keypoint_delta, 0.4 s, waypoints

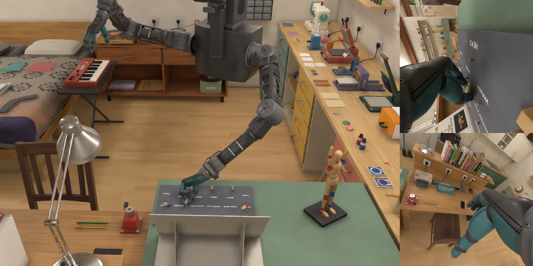R -482 577 1741, 0 100 0, -52 0 -85, 96, tips 15 -12 123, 21 106 124, 4 106 125, -13 107 122. L -66 1166 1306, -22 55 -80, 97 0 -26, 4, tips 15 -32 125, 16 -59 126, 6 -43 75, -10 -40 66. Base. Camera 1186, 0 52 85, 100 0 0

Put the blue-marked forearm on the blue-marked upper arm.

R500500500t500500500i500500500r500500500 L500490500496501501505501499t501496498i501505498m500500495r500499495 B500500500
